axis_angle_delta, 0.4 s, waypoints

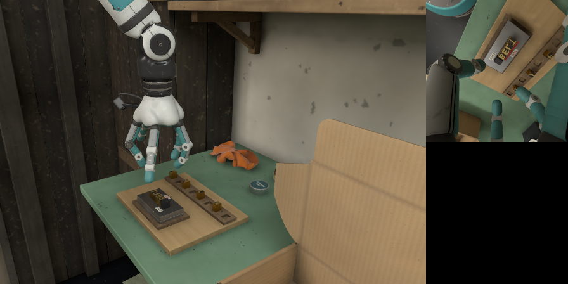R 570 59 166, 0 0 -100, 100 0 0, 64, tips 0 -40 147, 113 -37 129, 23 32 147, -23 32 146, -113 -36 129. Camera 493 -635 478, 25 90 -36, 96 -27 2

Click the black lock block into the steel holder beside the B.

done
